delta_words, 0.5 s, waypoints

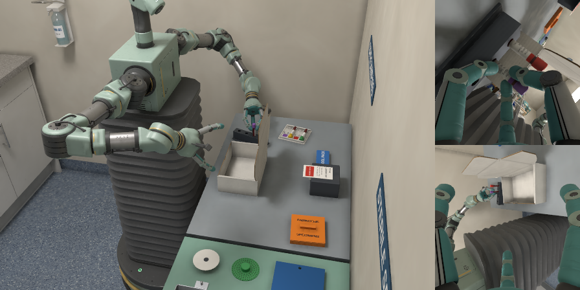R -71 851 1201, 52 57 63, -61 77 -19, 142, tips 0 -82 147, 71 41 147, -71 41 147. L 125 1119 1698, 1 48 -87, 87 -44 -23, 17, tips 0 11 145, 20 -12 146, -13 -9 144. Base. Camera 1191, -2 58 82, 100 4 0

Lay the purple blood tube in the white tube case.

R right 0t500500500i500500500 L up 39 close 15t500493497i500501501m506507496 B500500500
